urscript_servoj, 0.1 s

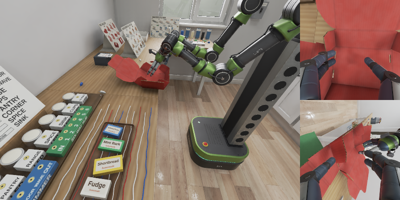R joints 11 14 102 26 -107 -76, 586 -149 96, 29 86 -42, 5 42 90, 70, tips 0 -45 145, 12 43 146, -12 43 146. L joints -15 26 93 28 -87 97, 682 35 93, 47 8 -88, -5 -99 -12, 70, tips 0 44 145, 12 -43 147, -12 -43 147. Torso joints 550. Base. Camera 637 887 506, 4 -79 -62, -100 -8 4
servoj([0.1992, 0.2429, 1.7883, 0.4506, -1.8712, -1.3309]) # right
rq_move(113) # right
set_thumb([0.000, -0.045, 0.145]) # right
set_index([0.012, 0.043, 0.146]) # right
set_middle([-0.012, 0.043, 0.146]) # right
servoj([-0.2605, 0.4494, 1.6160, 0.4897, -1.5179, 1.6947]) # left
rq_move(114) # left
set_thumb([0.000, 0.044, 0.145]) # left
set_index([0.012, -0.043, 0.147]) # left
set_middle([-0.012, -0.043, 0.147]) # left
set_torso([0.550])
set_base([0.000, 0.000, 0.0000])

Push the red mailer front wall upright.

servoj([0.2028, 0.2138, 1.7472, 0.4369, -1.8328, -1.4289]) # right
servoj([-0.2890, 0.4231, 1.4799, 0.4740, -1.3690, 1.6575]) # left
rq_move(113) # left
set_base([0.000, 0.000, -0.0004])
